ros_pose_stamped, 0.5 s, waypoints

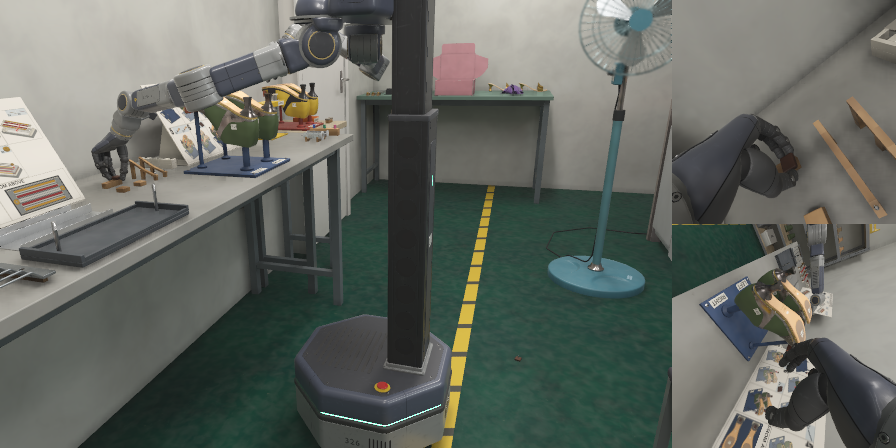R 464 -310 1123, 51 0 -86, -1 100 0, 58, tips 15 10 124, 24 84 125, 7 84 126, -10 40 66, -21 39 59. L 708 262 877, 0 0 -100, -100 -1 0, 21, tips 15 -27 125, 24 -63 126, 6 -64 126, -10 -40 66, -22 -39 59. Base. Camera -380 1421 1203, 31 -89 -32, -95 -32 -3
right_pose: {position: {x: 0.4640, y: -0.3097, z: 1.1232}, orientation: {x: -0.003, y: 0.965, z: 0.000, w: 0.262}}
right_gripper: {position: 0.0585}
right_thumb: {thumb_x: 0.0146, thumb_y: 0.0102, thumb_z: 0.1242}
right_index: {index_x: 0.0237, index_y: 0.0835, index_z: 0.1255}
right_middle: {middle_x: 0.0066, middle_y: 0.0838, middle_z: 0.1257}
right_ring: {ring_x: -0.0096, ring_y: 0.0401, ring_z: 0.0660}
right_little: {little_x: -0.0214, little_y: 0.0392, little_z: 0.0594}
left_pose: {position: {x: 0.7082, y: 0.2621, z: 0.8768}, orientation: {x: -0.710, y: 0.704, z: -0.003, w: 0.000}}
left_gripper: {position: 0.0214}
left_thumb: {thumb_x: 0.0151, thumb_y: -0.0270, thumb_z: 0.1246}
left_index: {index_x: 0.0238, index_y: -0.0628, index_z: 0.1260}
left_middle: {middle_x: 0.0061, middle_y: -0.0638, middle_z: 0.1257}
left_ring: {ring_x: -0.0098, ring_y: -0.0401, ring_z: 0.0660}
left_little: {little_x: -0.0216, little_y: -0.0387, little_z: 0.0595}
base: {forward: 0.0000, left: 0.0000, turn_left: 0.000}

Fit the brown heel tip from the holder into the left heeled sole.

right_pose: {position: {x: 0.4636, y: -0.3102, z: 1.1232}, orientation: {x: -0.003, y: 0.965, z: 0.000, w: 0.262}}
right_gripper: {position: 0.0593}
right_thumb: {thumb_x: 0.0146, thumb_y: 0.0106, thumb_z: 0.1242}
right_index: {index_x: 0.0237, index_y: 0.0833, index_z: 0.1255}
right_middle: {middle_x: 0.0061, middle_y: 0.0844, middle_z: 0.1257}
right_ring: {ring_x: -0.0096, ring_y: 0.0402, ring_z: 0.0658}
right_little: {little_x: -0.0213, little_y: 0.0388, little_z: 0.0590}
left_pose: {position: {x: 0.7084, y: 0.2622, z: 0.8771}, orientation: {x: -0.706, y: 0.708, z: -0.003, w: -0.004}}
left_gripper: {position: 0.0031}
left_thumb: {thumb_x: 0.0171, thumb_y: -0.0454, thumb_z: 0.1187}
left_index: {index_x: 0.0227, index_y: -0.0531, index_z: 0.1230}
left_middle: {middle_x: 0.0062, middle_y: -0.0557, middle_z: 0.1224}
left_ring: {ring_x: -0.0098, ring_y: -0.0401, ring_z: 0.0630}
left_little: {little_x: -0.0206, little_y: -0.0397, little_z: 0.0575}
base: {forward: 0.0000, left: 0.0002, turn_left: 0.000}
